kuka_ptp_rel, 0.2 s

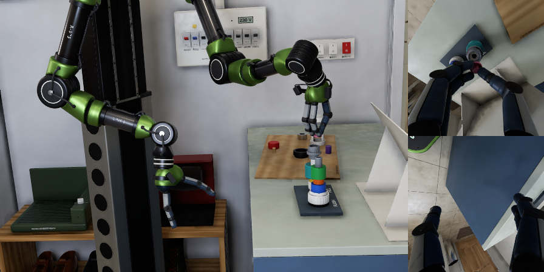R joints -25 -31 103 -17 -75 -21, 296 -146 878, 47 28 -83, 42 76 50, 126, tips 0 -75 146, 12 74 147, -12 74 147. L joints -20 23 83 -41 -105 -97, 589 110 1084, 0 0 -100, 27 96 0, 6, tips 0 12 144, 12 -13 147, -12 -10 147. Torso joints 840. Base. Camera 1230 -1356 1500, -57 78 -26, 82 57 -5

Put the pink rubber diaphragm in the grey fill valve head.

R: PTP_REL {A1 0.07, A2 -0.01, A3 -0.01, A4 0.01, A5 0.05, A6 -0.06}
L: PTP_REL {A1 -0.12, A2 -0.07, A3 -0.42, A4 0.06, A5 0.29, A6 0.41}
L: GRIP(0.2)
